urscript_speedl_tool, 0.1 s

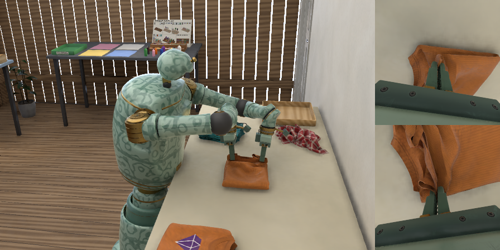R 185 861 1603, 11 98 -18, -20 -16 -97, 4. L 317 860 1581, -13 98 -13, -20 -15 -97, 4. Base. Camera 919, -1 40 92, 100 3 0

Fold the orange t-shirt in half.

speedl(in_tool([-0.010, -0.045, 0.041, -0.15, -0.01, -0.02]), a=5) # right
rq_move(255) # right
speedl(in_tool([0.000, -0.049, 0.039, -0.09, 0.01, 0.02]), a=5) # left
rq_move(255) # left
set_base([0.000, 0.000, 0.00])
